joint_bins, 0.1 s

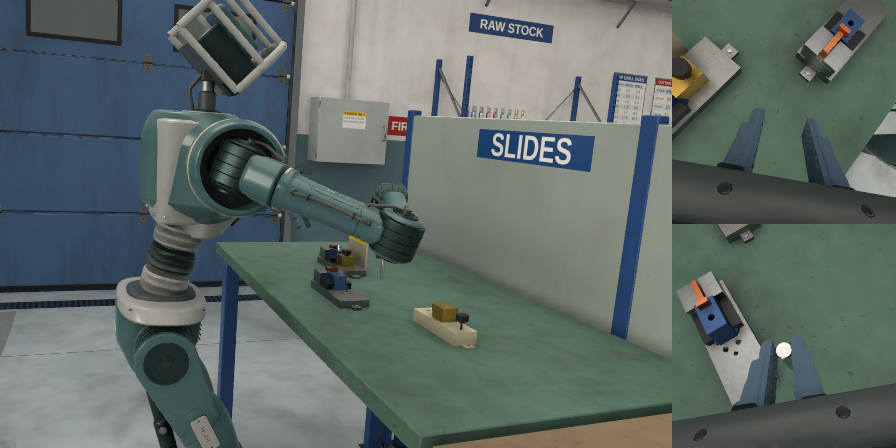R joints 69 32 -75 105 -109 56 0, 486 25 141, 27 62 -74, 93 -36 4, 15. L joints 31 98 -43 111 -57 54 -57, 394 375 154, 29 -50 -82, -86 -50 0, 36. Torso joints 439. Base. Camera -231 -1392 451, 38 91 -15, 93 -37 7

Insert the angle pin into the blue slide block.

131 116 126 123 132 133 124 0 128 128 128 128 128 128 128 84 128 128 128 128
